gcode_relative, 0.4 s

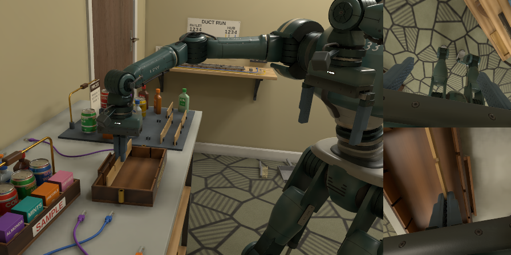R 588 -285 886, 0 1 -100, 83 -55 0, 3. L 321 145 1092, 0 0 -100, 0 -100 0, 110. Base. Camera 868 539 1304, -49 -80 -35, -86 50 6

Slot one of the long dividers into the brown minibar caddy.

T1 G91 G1 X0.4 Y1.1 Z-17.4 A-0.1 B0.2 C-0.1 S0.0
